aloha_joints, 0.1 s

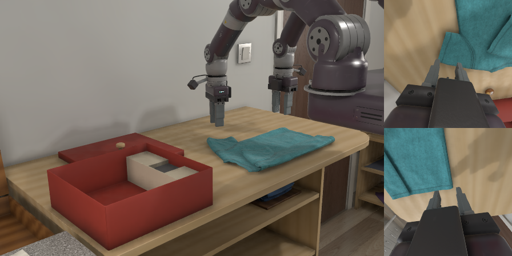R joints -1 38 31 82 0 29 -88, 482 -179 83, 0 0 -100, 100 -1 0, 40. L joints -12 47 36 51 0 46 -103, 546 84 80, -1 0 -100, -91 42 1, 40. Torso joints 853. Base. Camera -439 1037 456, 73 -62 -28, -65 -76 -2
[-0.213, 0.824, 0.629, 0.889, 0.002, 0.806, -1.794, 0.43, -0.022, 0.657, 0.543, 1.434, 0.005, 0.505, -1.544, 0.43, 0.853, 0.000, 0.000, 0.000]

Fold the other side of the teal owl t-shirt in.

[-0.214, 0.832, 0.628, 0.884, 0.002, 0.803, -1.806, 0.43, -0.022, 0.663, 0.546, 1.431, 0.005, 0.500, -1.544, 0.42, 0.853, 0.000, 0.000, 0.000]
